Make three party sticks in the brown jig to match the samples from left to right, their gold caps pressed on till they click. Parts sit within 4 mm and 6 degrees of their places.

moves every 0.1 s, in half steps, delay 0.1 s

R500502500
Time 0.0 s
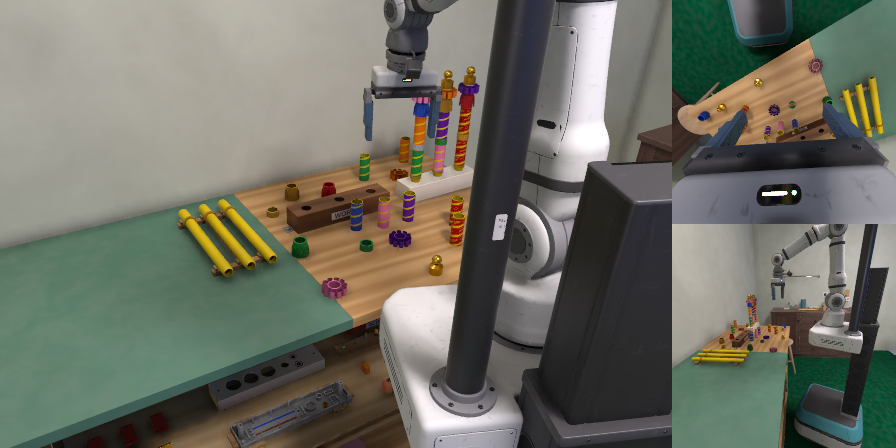C530 R531608518500600500401500488110e570511443

R493506501500504503500
R483514505500508506500
R463526511497520511500
R442540520494532520500
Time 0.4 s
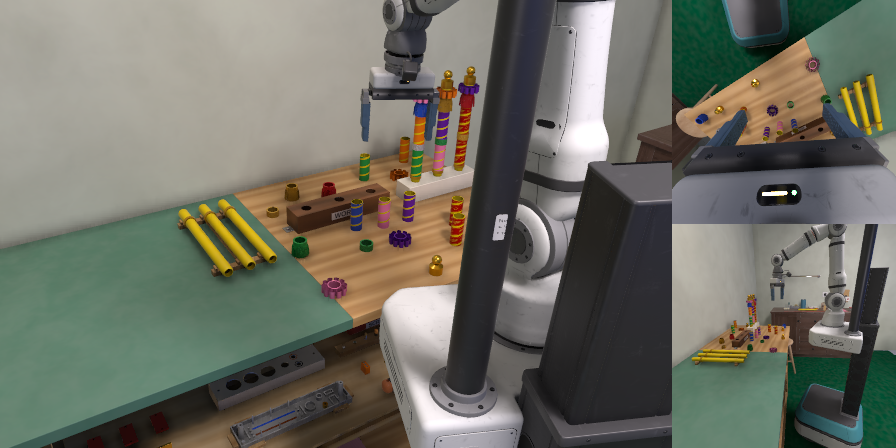C530 R529609518498600500400498492110e570511444

R420552527491544525500
R409558532491552528500
R403560535492556530500
R406558538491560531500
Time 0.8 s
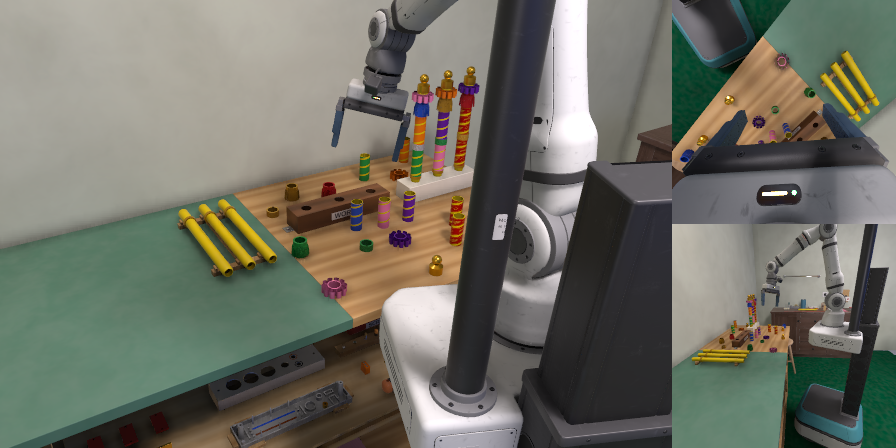C530 R512620524480598498405481524110e563513455

R407556539490560530500
R407554542491560528500
R406552541491560528500
R406552541492562527460
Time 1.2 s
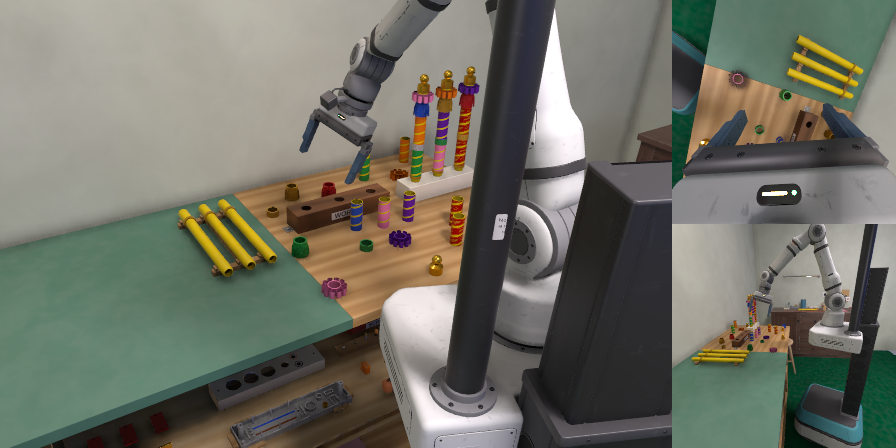C530 R494631532462592504428467562110e555518467

R406554541491562525460
R403556541493562524460
R400560541491564522460
R399564539490564521460
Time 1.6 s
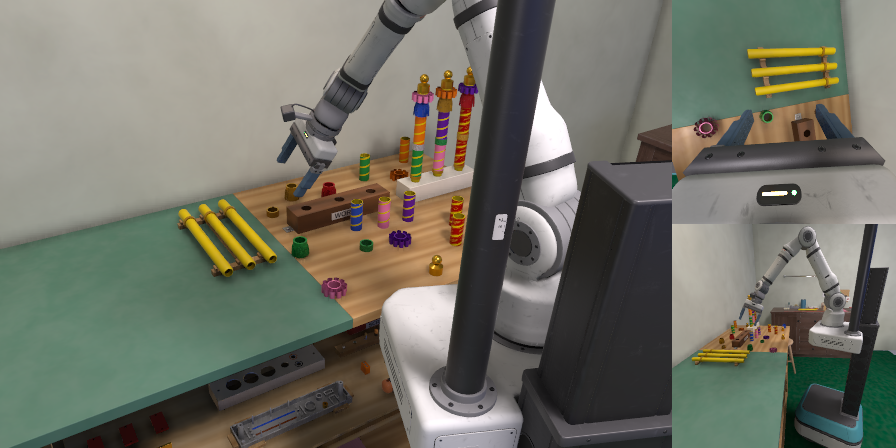C530 R474641541451585518467463587086e544525477

R400562544488564520460
R403558549490564518467
R411550552491564520500
R420542552491564520500
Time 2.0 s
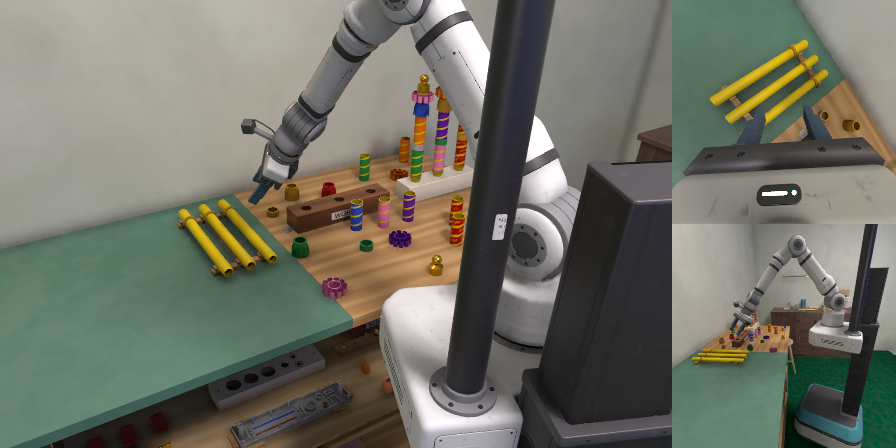C530 R455653550452581533513469594050e528536484

R431536553490564518500
R438534551488562517500
R444536546486562517500
R448540539483562517500
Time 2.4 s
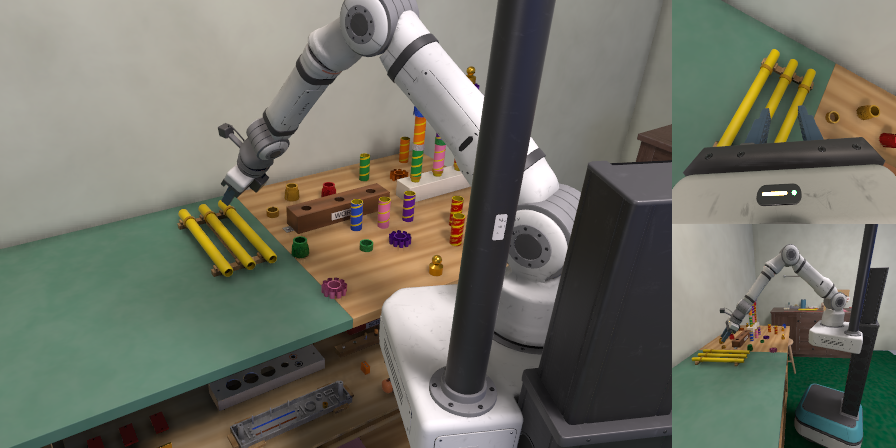C530 R441661560460579547556481581039e515549488

R454546530481558515500
R459552523483552514500
R469550516486536511500
R481542512493520507500
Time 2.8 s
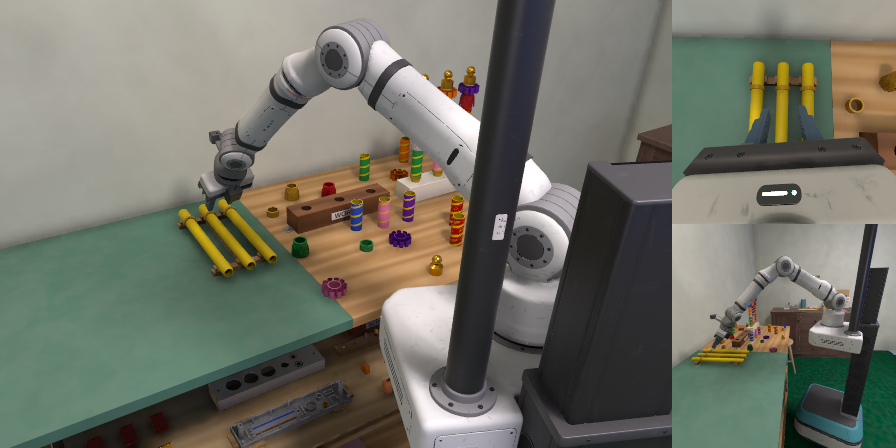C530 R432671566471581550584497554039e506563491

R493524510497508503500
R497512503
hold
hold
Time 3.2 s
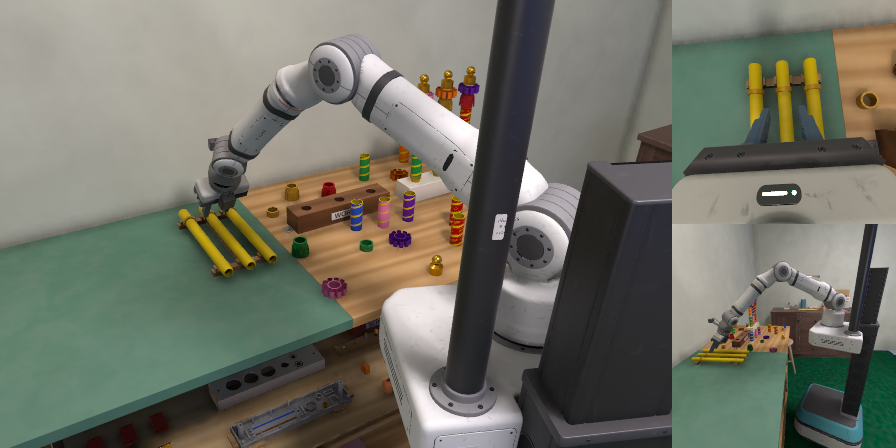C530 R431675568472582550587500550039e503569493

hold
R496520510
R491538520501502501500
R491552525
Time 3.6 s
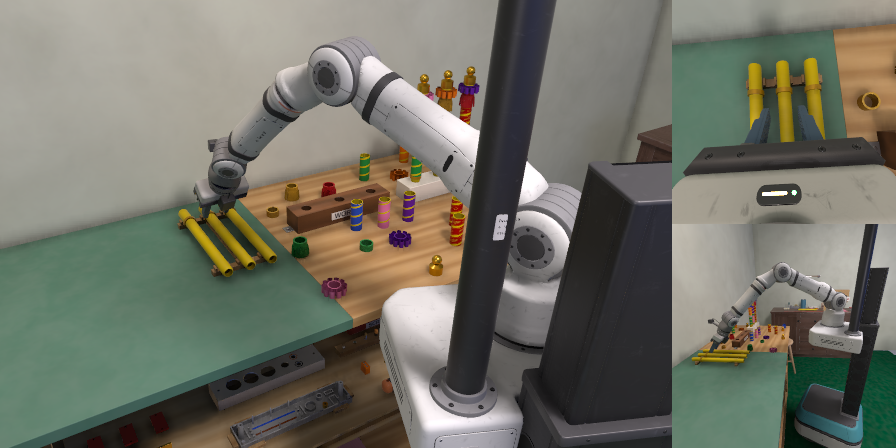C530 R430677569472582550587500550039e503570493

R491546522
R494536514
R494526508500500500477
R496516504
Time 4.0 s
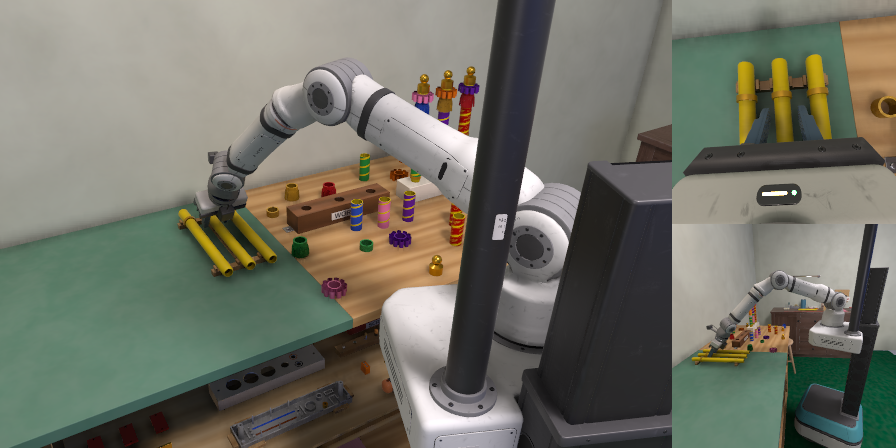C530 R429686573472582550587500549039e501580496

R497508503
hold
hold
hold
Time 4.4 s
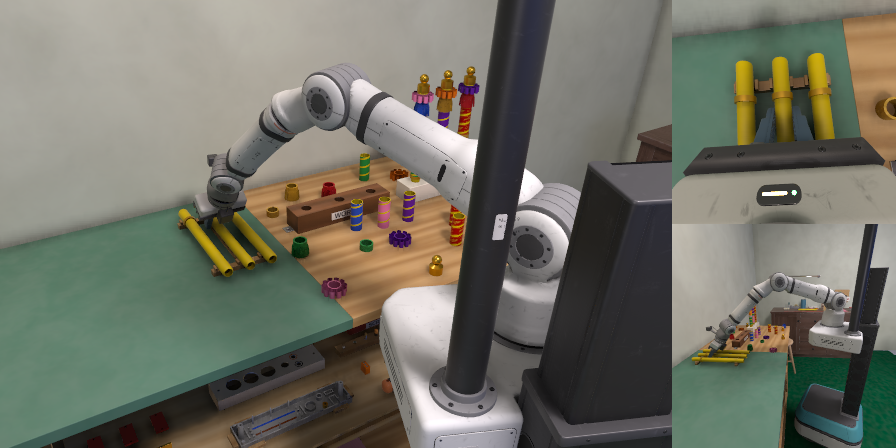C530 R428687573472582550587500549022e500582497

hold
R500502500500500500492
hold
hold
hold
hold
R501504499500500500504
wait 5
R501490501
R503474500501498499500
R508446500502494490500
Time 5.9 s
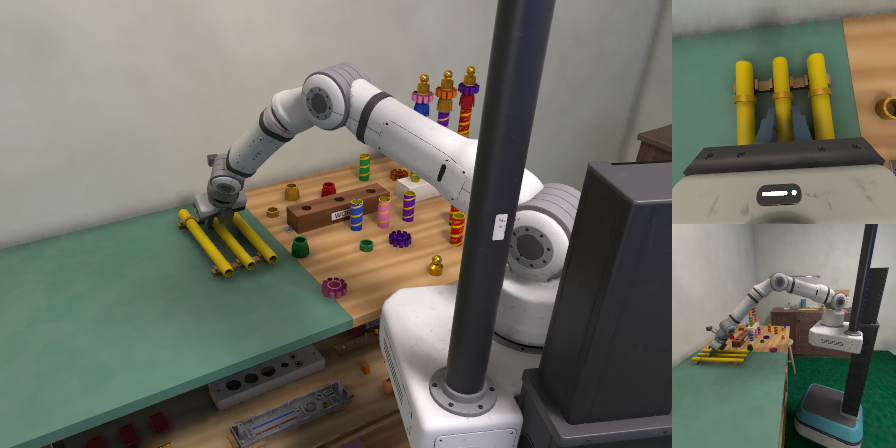C530 R428687573472582550587500549021e500582497

R520430498503488477500
R537428495501480460500
R554442490497474448500
R565450487491470442500
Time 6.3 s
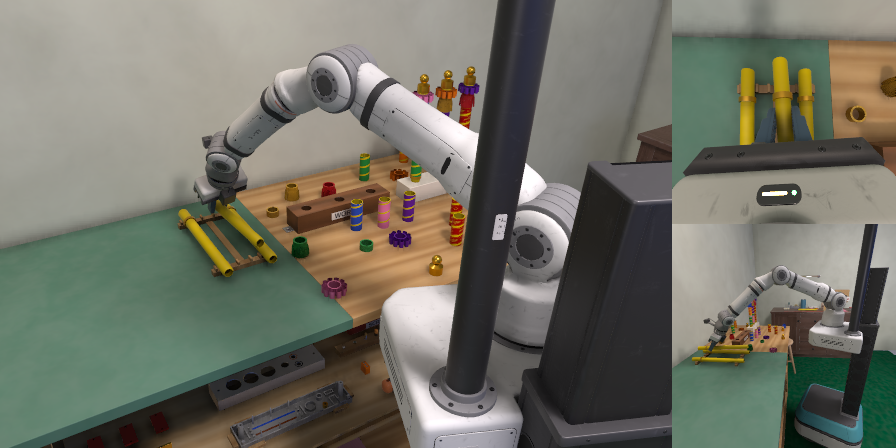C530 R432674573480585550582486556021e503573494

R574448484485470442500
R584446483480472442500
R587446483477472442500
R585452484474472442500
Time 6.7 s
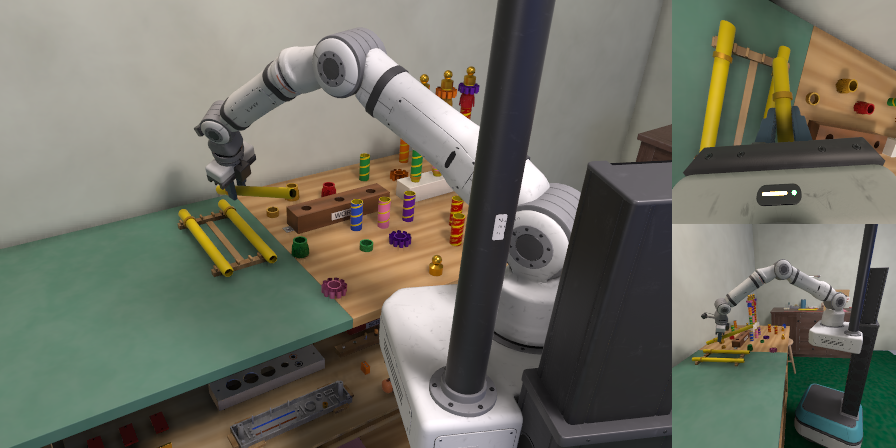C530 R447663570506591540558464573021e505566493

R584458489473470443500
R581466494474470444500
R578472500476468443500
R572480505476468443500
